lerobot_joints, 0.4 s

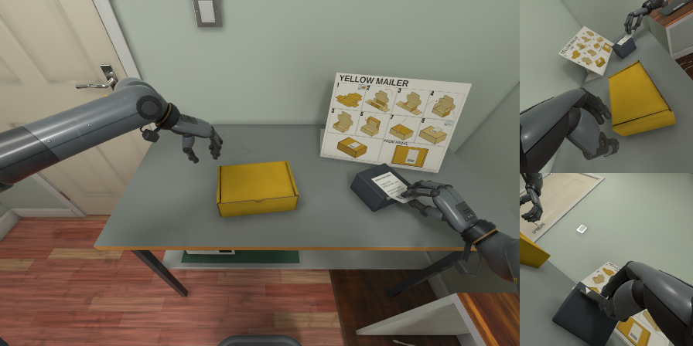R joints -27 31 31 118 112 -42 -66, 473 -415 88, 71 31 -63, 58 24 78, 0, tips 17 41 123, 24 54 124, 6 55 123, -13 53 120. L joints 56 72 -50 111 98 -58 -18, 572 158 152, 1 1 -100, -43 90 0, 38, tips 17 -20 124, 26 -74 125, 6 -74 124, -15 -74 121. Torso joints 620. Base. Head 0 47. Camera 128 0 554, 68 0 -73, 0 -100 0
{"right_j1.pos": -27.2, "right_j2.pos": 31.3, "right_j3.pos": 30.8, "right_j4.pos": 117.9, "right_j5.pos": 112.2, "right_j6.pos": -41.9, "right_j7.pos": -65.8, "right_grip.pos": 0, "right_thumb_x.pos": 17.1, "right_thumb_y.pos": 40.8, "right_thumb_z.pos": 122.6, "right_index_x.pos": 24.1, "right_index_y.pos": 53.7, "right_index_z.pos": 124.3, "right_middle_x.pos": 5.6, "right_middle_y.pos": 54.9, "right_middle_z.pos": 123.4, "right_ring_x.pos": -13.1, "right_ring_y.pos": 53.2, "right_ring_z.pos": 120.4, "left_j1.pos": 56.4, "left_j2.pos": 71.9, "left_j3.pos": -50.1, "left_j4.pos": 110.9, "left_j5.pos": 97.5, "left_j6.pos": -58.4, "left_j7.pos": -17.8, "left_grip.pos": 39, "left_thumb_x.pos": 16.6, "left_thumb_y.pos": -19.6, "left_thumb_z.pos": 123.7, "left_index_x.pos": 26.0, "left_index_y.pos": -73.7, "left_index_z.pos": 124.6, "left_middle_x.pos": 5.6, "left_middle_y.pos": -73.7, "left_middle_z.pos": 124.2, "left_ring_x.pos": -15.0, "left_ring_y.pos": -74.3, "left_ring_z.pos": 121.3, "t1.pos": 619.6, "forward.pos": 0.0, "left.pos": 0.0, "turn_left.pos": 0.0, "pan.pos": 0.0, "tilt.pos": 47.0}

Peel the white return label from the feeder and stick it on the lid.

{"right_j1.pos": -27.0, "right_j2.pos": 31.4, "right_j3.pos": 30.9, "right_j4.pos": 117.5, "right_j5.pos": 112.5, "right_j6.pos": -42.6, "right_j7.pos": -66.0, "right_grip.pos": 0, "right_thumb_x.pos": 19.0, "right_thumb_y.pos": 51.2, "right_thumb_z.pos": 119.4, "right_index_x.pos": 23.3, "right_index_y.pos": 45.2, "right_index_z.pos": 120.9, "right_middle_x.pos": 5.6, "right_middle_y.pos": 51.9, "right_middle_z.pos": 122.1, "right_ring_x.pos": -13.2, "right_ring_y.pos": 51.2, "right_ring_z.pos": 119.6, "left_j1.pos": 56.4, "left_j2.pos": 71.9, "left_j3.pos": -50.1, "left_j4.pos": 110.7, "left_j5.pos": 97.6, "left_j6.pos": -58.5, "left_j7.pos": -18.1, "left_grip.pos": 39, "left_thumb_x.pos": 16.7, "left_thumb_y.pos": -20.1, "left_thumb_z.pos": 124.1, "left_index_x.pos": 25.9, "left_index_y.pos": -74.3, "left_index_z.pos": 124.8, "left_middle_x.pos": 5.6, "left_middle_y.pos": -73.8, "left_middle_z.pos": 124.2, "left_ring_x.pos": -15.2, "left_ring_y.pos": -74.0, "left_ring_z.pos": 121.0, "t1.pos": 619.5, "forward.pos": 0.0, "left.pos": 0.0, "turn_left.pos": 0.0, "pan.pos": 0.0, "tilt.pos": 47.0}
